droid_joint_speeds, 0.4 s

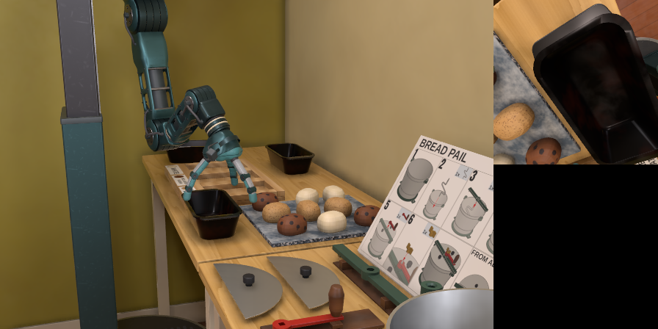R joints 73 8 118 9 -85 169, 212 -365 102, 2 -2 -100, -51 86 -3, 148, tips 0 -96 145, 83 48 146, -83 48 146. Torso joints 685. Base. Camera -112 -1732 529, 26 93 -24, 96 -27 -1

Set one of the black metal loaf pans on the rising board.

[0.00, -0.33, 0.34, 0.07, 0.12, -0.03, 0.00, 0.000, 0.000, 0.000, 0.000, 0.000, 0.000, 0.000, 0.000, 0.000, 0.000, 0.000, 0.000, 0.000]
